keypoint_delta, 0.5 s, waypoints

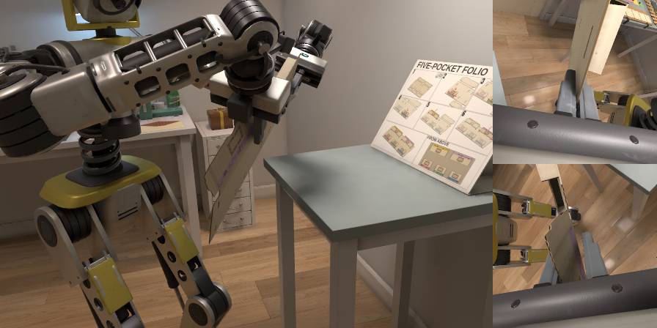R -3 168 649, -3 80 60, 89 29 -34, 20. L 74 141 857, -45 53 -72, -88 -40 26, 1. Camera 1191, -2 33 95, 100 6 0

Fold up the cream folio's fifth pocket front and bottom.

R501501500519507492484495505 L500501500503500499494497501
